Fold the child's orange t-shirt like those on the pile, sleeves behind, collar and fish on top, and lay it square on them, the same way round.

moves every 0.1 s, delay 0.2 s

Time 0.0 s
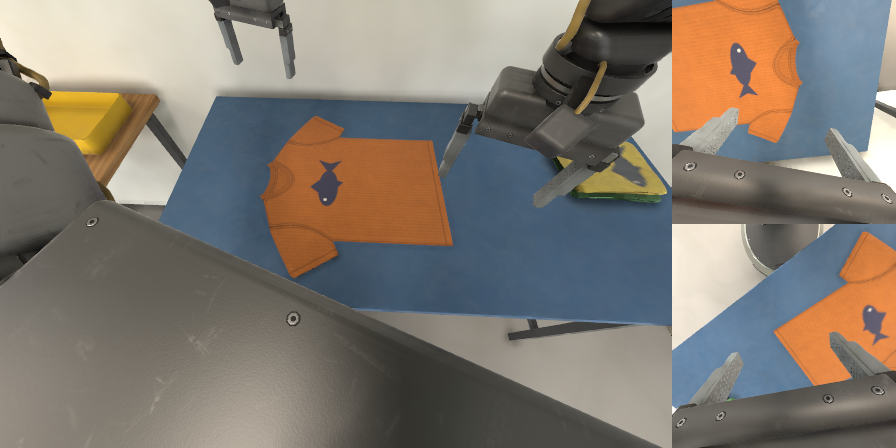C561 R552564300500600500408500540110e584463249 L466568376500600500408500540110e419491335 E524561

hold
E490497
E466491
E431481
E398472
E377466
E374466
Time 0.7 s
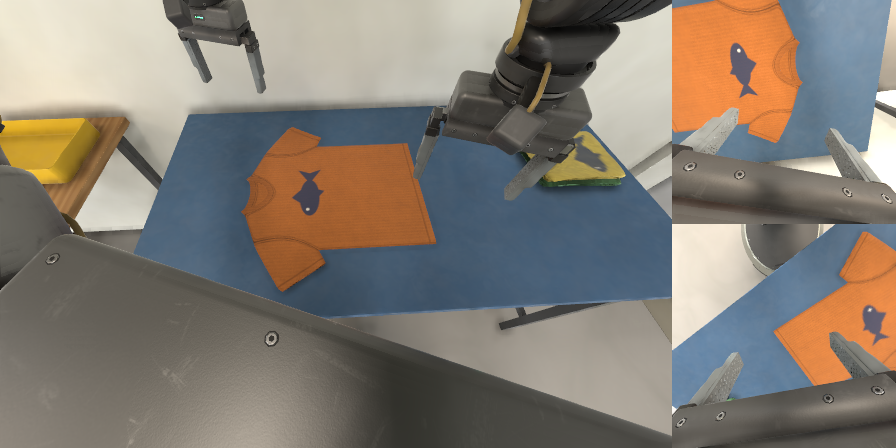C558 R541565306500600500403500525110e580463261 L444569368500600500403500525110e404492320 E515558

E388470
E419478
hold
hold
hold
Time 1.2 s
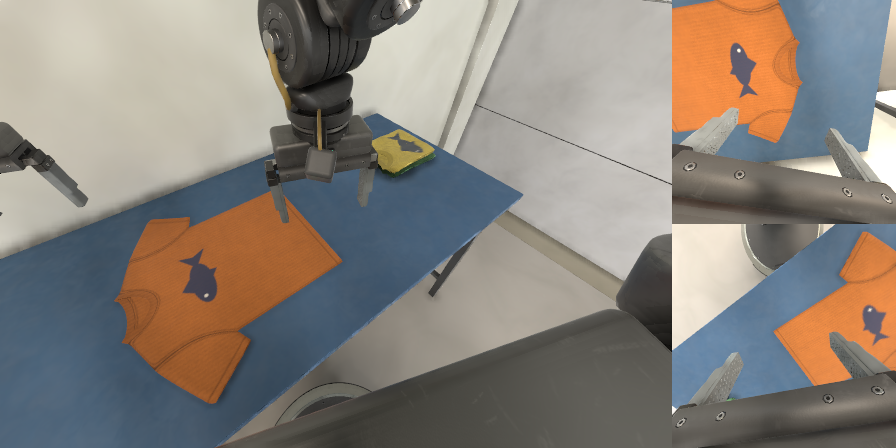C550 R495568313500600500405500469110e552466296 L380572313500600500405500469110e372495251 E482549

hold
hold
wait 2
B500500504
B500500516
B500500533
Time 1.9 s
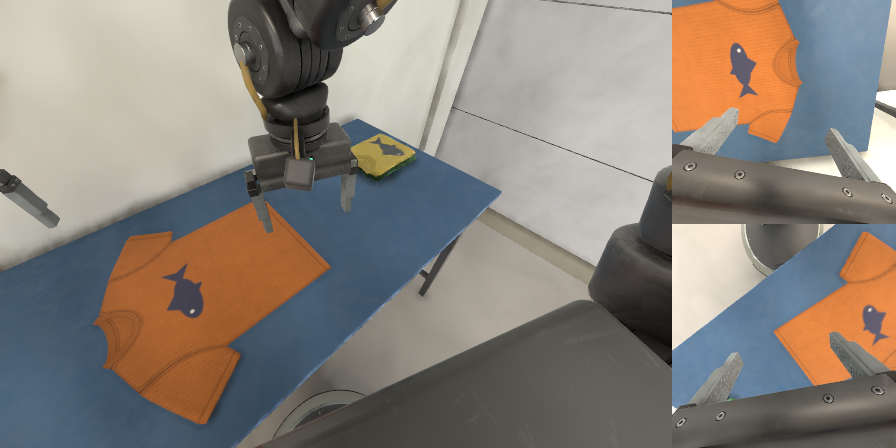C549 R491568312500600500406500465110e549467298 L376572307500600500406500465110e371495245 E480549

L498500498 B500500551
B500500563
R497500498 B500500570
B500500572
L501499499 B500500569
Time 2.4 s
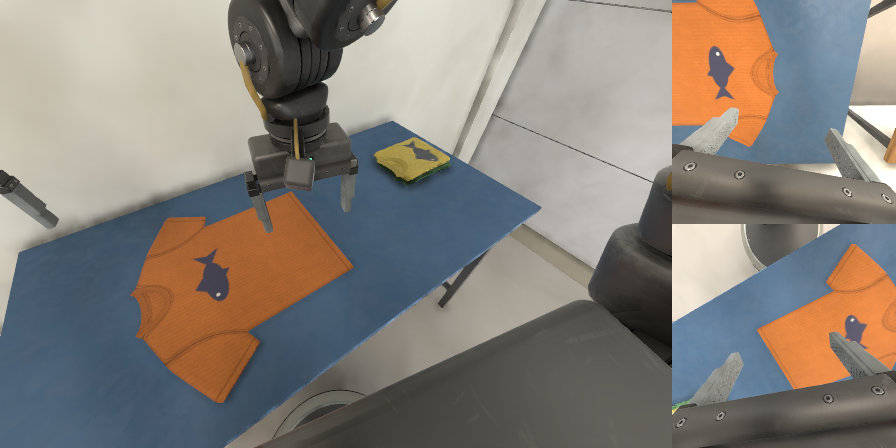C549 R491568312500600500406500465110e551467297 L376572307500600500406500465110e372495248 E480549

B500500560
B500500547
R502499501 L501500501 B500500532
L502500502 B500500514
R503500501 L503500503
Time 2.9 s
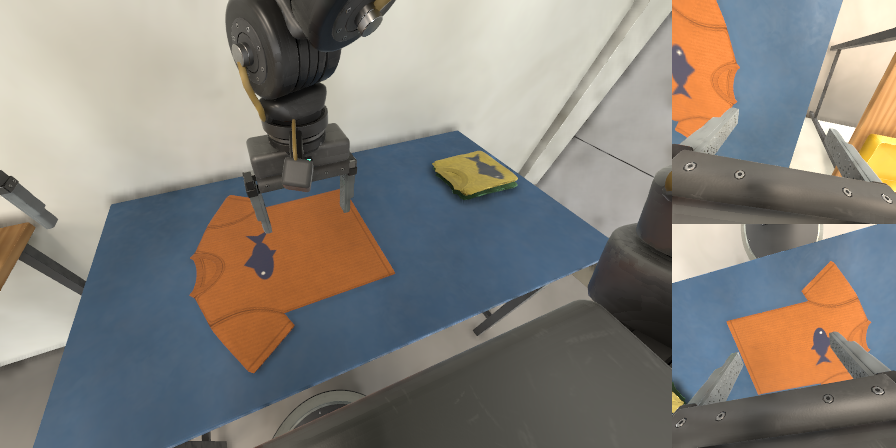C549 R491568312500600500406500465110e550467298 L376572306500600500406500465110e371495246 E480549

hold
hold
hold
hold
hold
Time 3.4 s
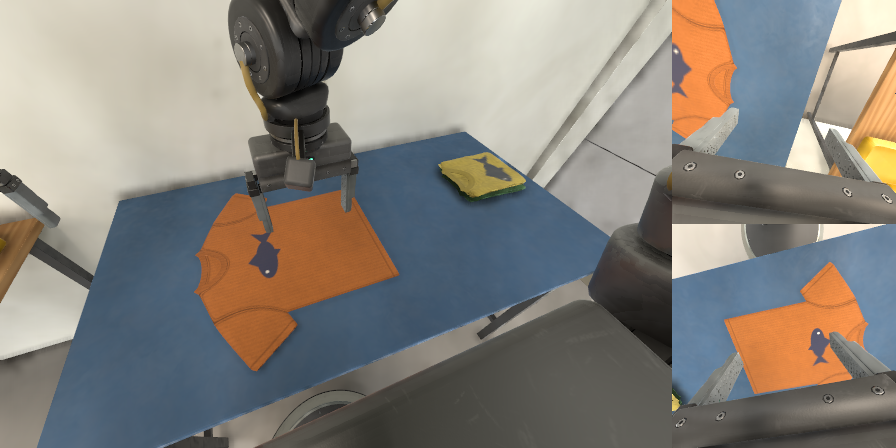C549 R491568312500600500406500465110e549467298 L376572307500600500406500465110e371495245 E480549

hold
hold
E509502
E530507
E555513
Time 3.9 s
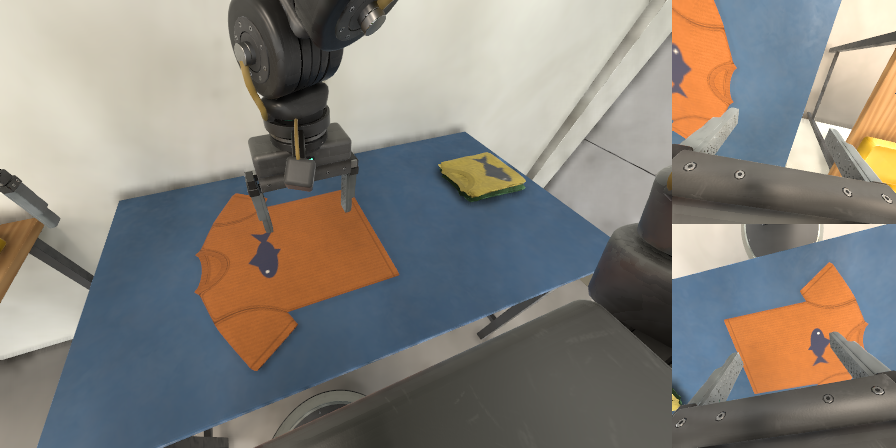C549 R491568312500600500406500465110e549467298 L376572307500600500406500465110e371495245 E480549

E569516
E560514
hold
hold
hold
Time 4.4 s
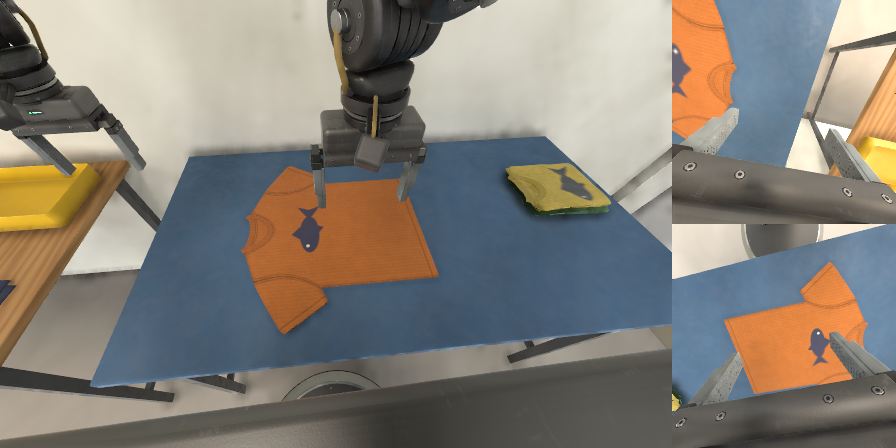C552 R513567313500600500400500490110e566465284 L401571338500600500400500491110e380494280 E495552

hold
hold
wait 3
R500500500500502500500
R501501501500504500500
R501501503500507501500
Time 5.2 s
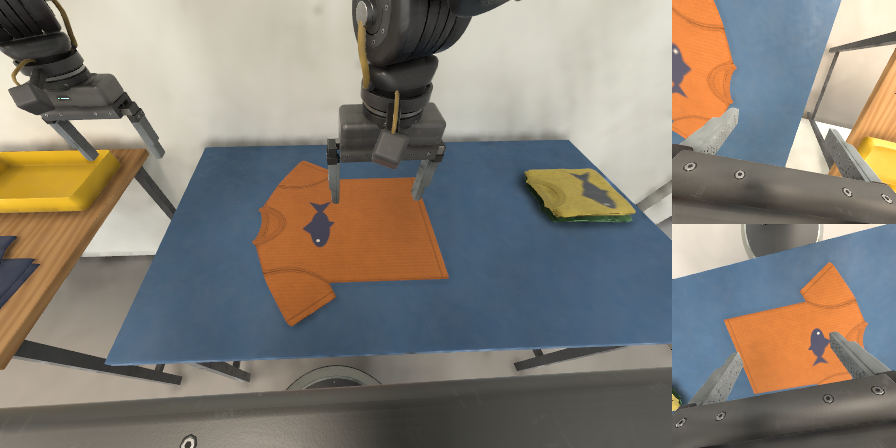C553 R516567313500600500400500494110e568465282 L405571342500600500400500494110e382494284 E497553

R502502504500511501500
R502503504500514501500
R503504505500517501500
R504504506500520502500
R504505508500524502500
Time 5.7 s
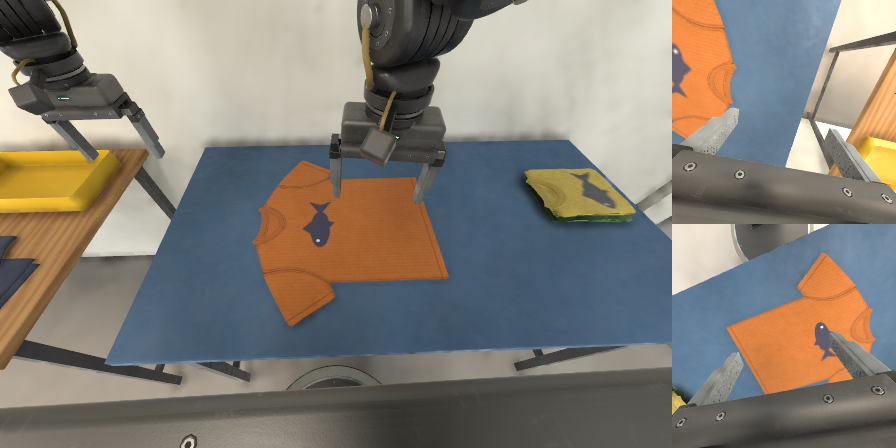C553 R517568314499600500401499512110e569466284 L405571342500600500400500494110e382494284 E497553

R505506508499527502500
R506506509499529502500
R507507510499532502500
R507508511499534503500e515512515
R508509511498536503500e516513516
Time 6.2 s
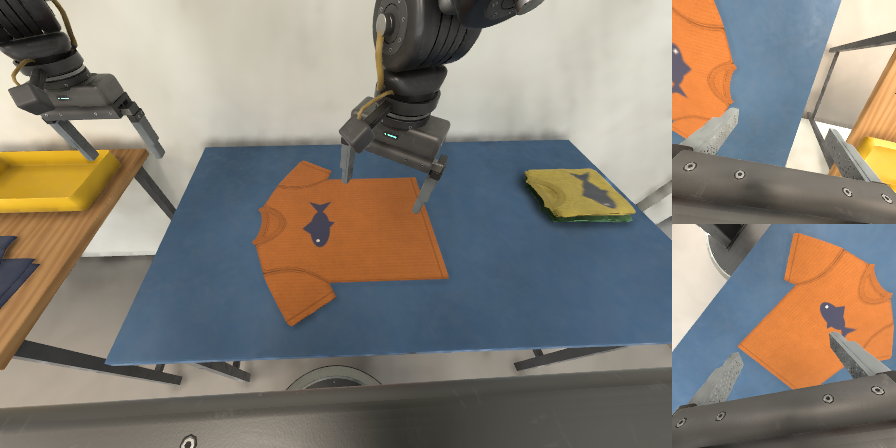C553 R519571319495600500416496554110e573469288 L405571342500600500400500494110e382494284 E497553

R510510511498539502500e515513515
R511512512498541502500
R511513512498543502500
R512513512497544502500
R513514511496545502500
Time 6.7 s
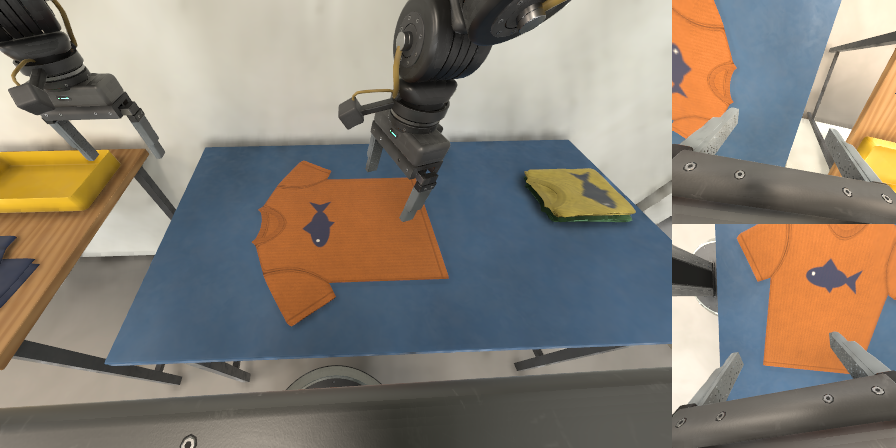C553 R524576324491600501468496595110e580475296 L405571342500600500400500494110e382494284 E497553

R515515511496547502500e518518515
R516516511496547502500e519520515
R517516511496548501500e518520514
R517517510496548501500
R518518509496548501500
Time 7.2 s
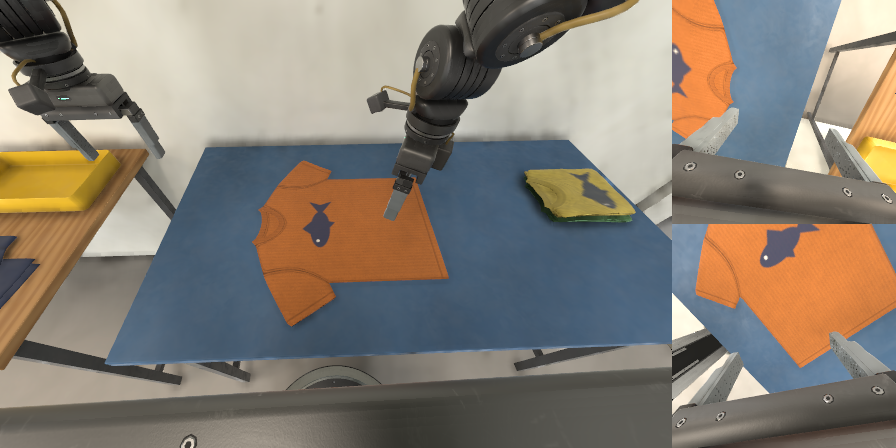C553 R531583330489599502546503589110e589484303 L405571342500600500400500494110e382494284 E497553

R519519508495548501500
R519519507495548500500
R520519507496548500500
R520519506496546500500e516521508
R520519504496545500500e517522508
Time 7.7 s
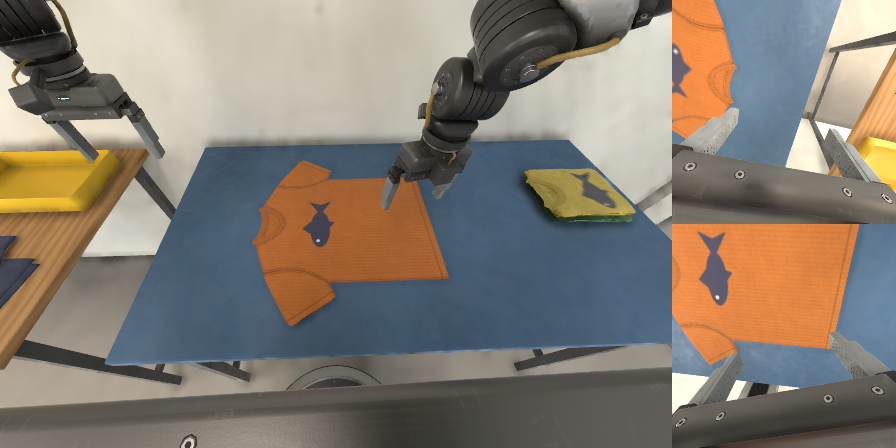C553 R540593335490600502596509525110e597493309 L405571342500600500400500494110e381494284 E497553

R520518503496543499500e515521507
R520518502497542499500
R520518502497541498500
R519517501497538498500
R518516500497536498500
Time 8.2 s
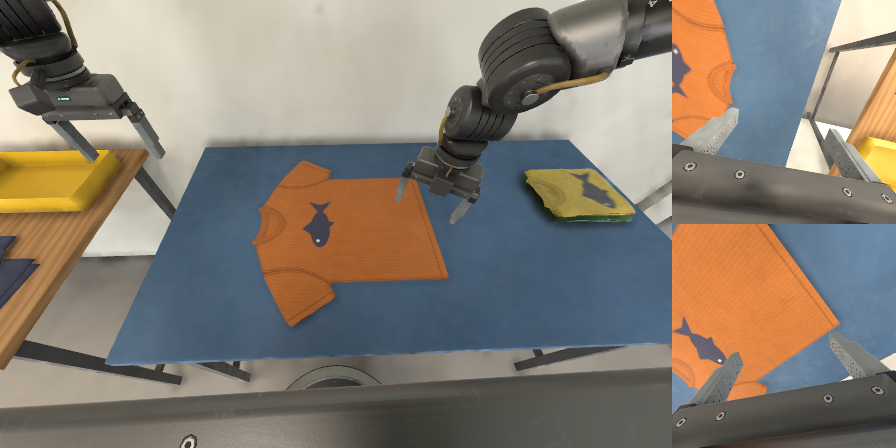C553 R550602337493600502587507451110e605504312 L405571342500600500400500494110e381494284 E497553

R517515499498534499500
R516514499499531499500e512516501
R515513498499528498500e511517502
R514511498498524498500e508513501
R512509498499521498500
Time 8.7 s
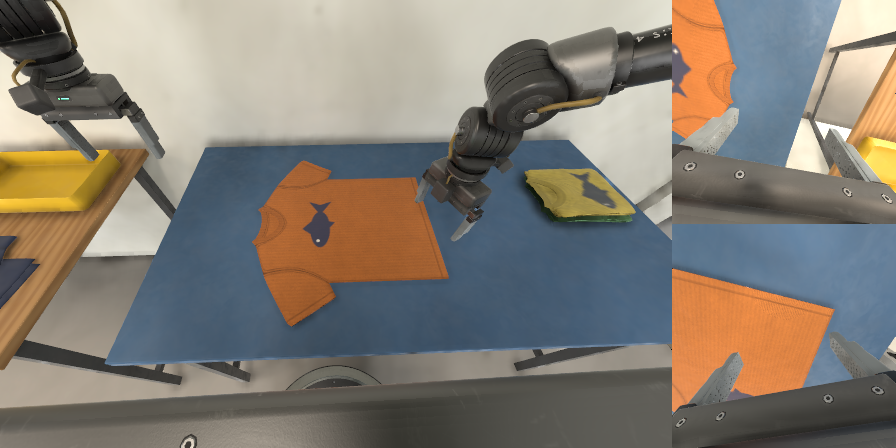C553 R559610337496600502544503410110e611511313 L405571342500600500400500494110e381494284 E497553

R511509498499519499500
R508507498500516499500
R507506499499512499500
R505504499500508499500
R503502500500505499500
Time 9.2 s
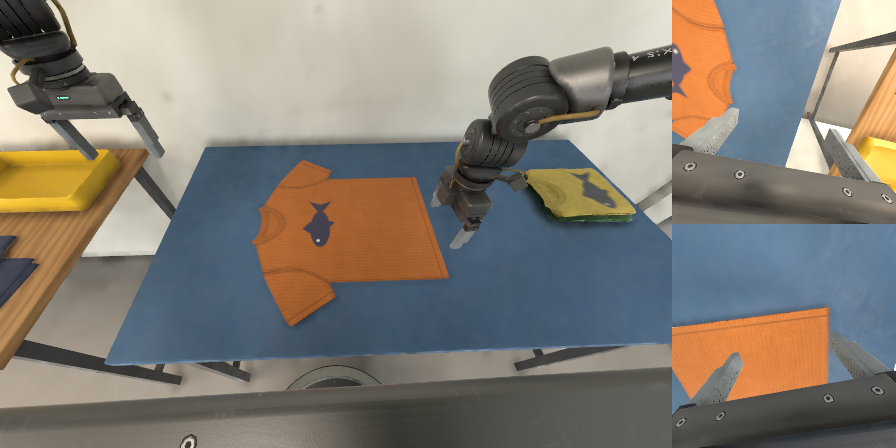C553 R564614336499600500512501401110e614516313 L405571342500600500400500494110e382494284 E497553

hold
R500500500500501500500
hold
hold
hold
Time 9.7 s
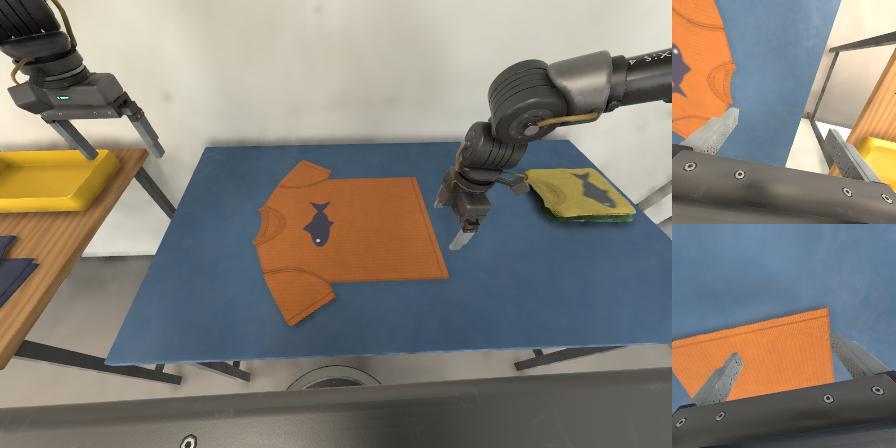C553 R565615336500600500505500400110e615517314 L405571342500600500400500494110e382494284 E497553

hold
L497499499
L494497498501499500500
L490495497502498499500
L487494495502497499500e491496486
L483493493503497498500e489495482
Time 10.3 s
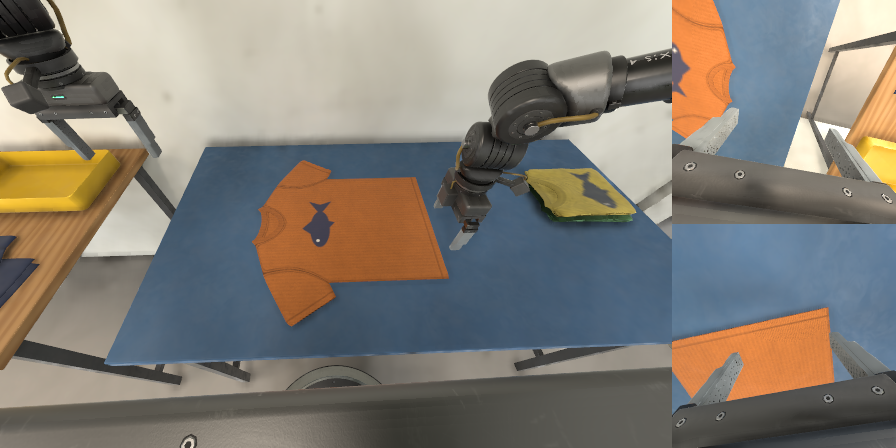C553 R565615336500600500505500400110e615517313 L404570341500600501400500493110e381494283 E497553

L480492491503497498500e487495478
L477492489504496497500e483498475
L476492488504495497500e482498473
L474493486504495496500e480500469
L474494484505495495500e479503466
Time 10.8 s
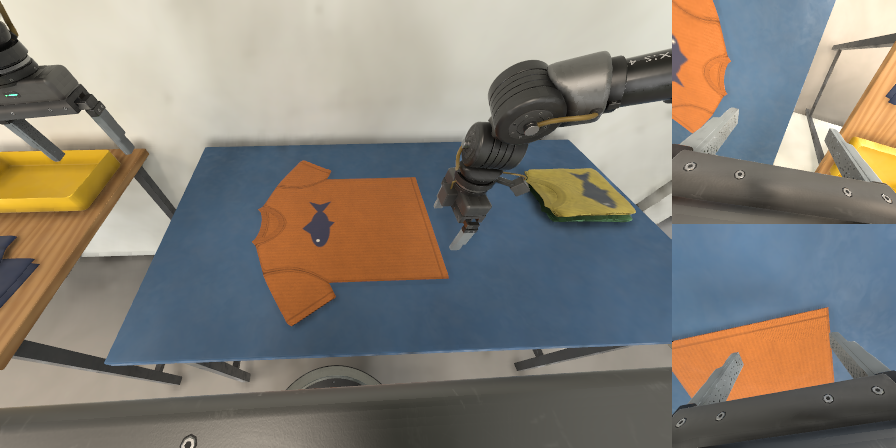C553 R565615336500600500505500400110e615517314 L394566337504600507401505488110e375492274 E497553

L474496482505495493500e477506462
L476498480506496492500e477509461
L478501479506496491500e476513460
L482504479506496490500e476519460
L486508480506497489500e476523461
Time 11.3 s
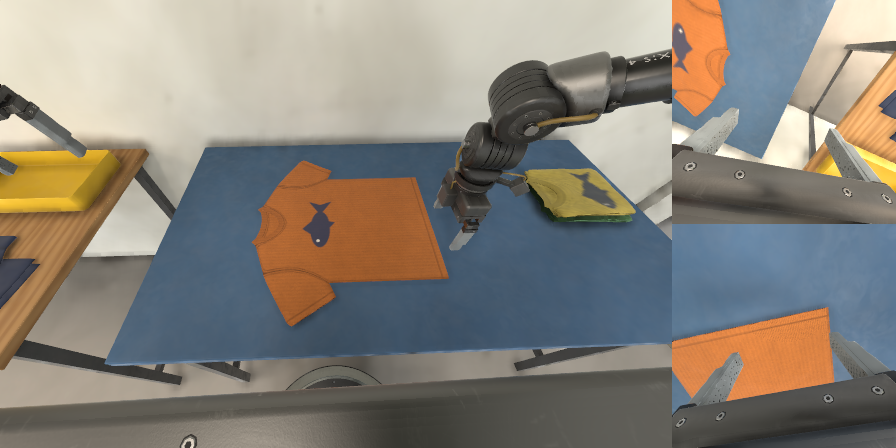C553 R565615336500600500505500400110e615517314 L382564329514598517403517481110e364494257 E497553

L490512481507498488500e476529462
L494515483507499487500e477534464
L499519485507500486500e479540470
L504524488507501486500e480546474
L509528492506503486500e482549481
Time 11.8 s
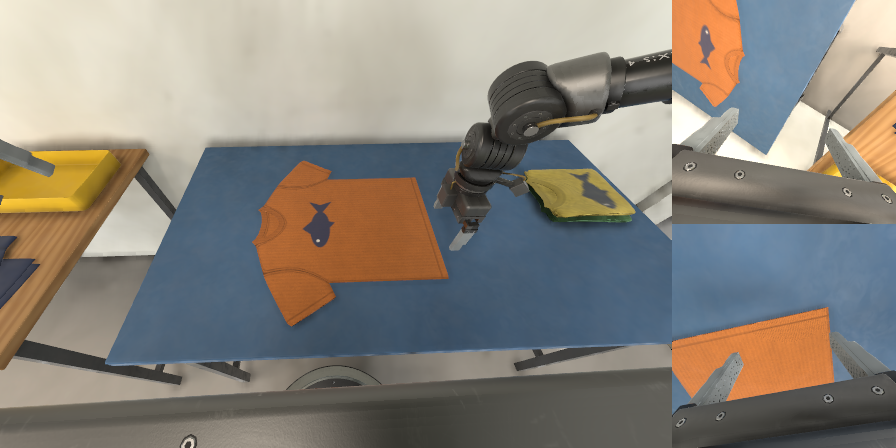C553 R565615336500600500505500400110e615517314 L376570319533590529410539480110e352507237 E497553

L514532496506504486500e484554488
L520535500505506487500e487555497
L527537504505507488500e491556505
L534537507505509489500e494555514
L544535511505512490500
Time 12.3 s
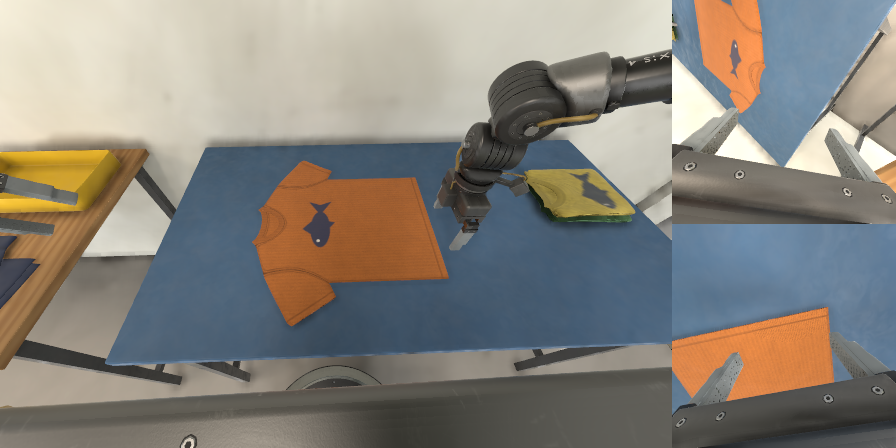C553 R565615336500600500505500400110e615517314 L383585317555576534421561491110e344533229 E497553

L552531514505515492500e502550534
L559528514505517493500e506546541
L564520515506519495500e510536548
L568516513507520497500e514530552
L569511511508522499500e518521557
